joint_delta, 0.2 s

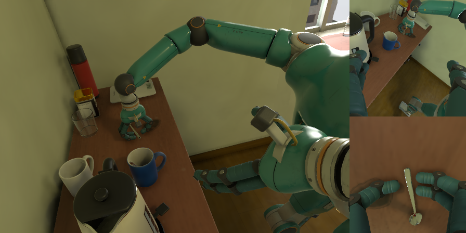R joints -61 145 69 71 -72 68 -171, 574 -389 1, 2 -9 -100, 97 22 0, 23, tips 0 -21 129, 12 20 130, -12 19 130. L joints 77 47 8 134 -85 92 -53, 402 71 311, 28 -83 -48, -82 -47 34, 126, tips 0 75 145, 12 -74 147, -12 -74 147. Torso joints 379. Camera 530 325 583, -12 -80 -59, -97 23 -11

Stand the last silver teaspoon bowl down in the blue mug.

R496504499494502499493499t500500500i500500500m500499499 L501500499500500500500500
